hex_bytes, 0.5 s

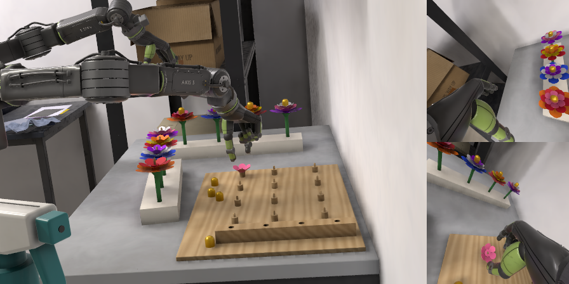R 27 409 1530, 1 100 0, 58 -1 81, 34, tips 15 13 124, 15 80 125, 6 44 74, -10 40 66, -22 39 59. L -185 246 1926, 0 100 0, -80 0 -60, 96, tips 15 12 123, 21 -106 124, 4 -106 125, -13 -107 122, -28 -104 102. Base. Camera 482, -2 24 97, 100 10 0

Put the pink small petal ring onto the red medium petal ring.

80B80497981D8027E2A53800800800800800800800800800800800800800800800800800800800800800000800800800800800800800800800800800800800800800800800800
